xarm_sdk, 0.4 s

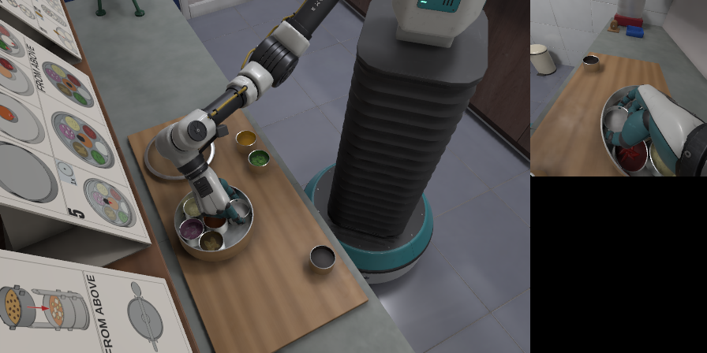R 533 -339 51, -26 39 -88, 84 54 0, 34, tips 15 13 124, 15 80 125, 6 45 63, -10 43 56, -22 42 51. Base. Camera 1003 -101 886, -56 -20 -80, -31 95 -2
arm.set_servo_cartesian([533.4, -339.0, 51.0, -179.8, -28.0, 122.8])
arm.set_gripper_position(303)
arm.move_thumb(15.2, 13.2, 124.4)
arm.move_index(14.7, 79.9, 125.5)
arm.move_middle(6.4, 44.9, 62.5)
arm.move_ring(-10.4, 43.4, 55.5)
arm.move_little(-22.0, 42.0, 50.8)
base.move(0.0, 0.0, 0.0)

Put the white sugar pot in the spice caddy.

arm.set_servo_cartesian([533.5, -338.9, 50.0, -179.8, -27.9, 122.8])
arm.set_gripper_position(352)
arm.move_thumb(15.3, 9.6, 124.5)
arm.move_index(14.8, 83.0, 125.5)
arm.move_middle(6.3, 45.1, 63.2)
arm.move_ring(-10.6, 43.7, 55.3)
arm.move_little(-21.6, 41.9, 50.8)
base.move(0.0, -0.1, 0.0)
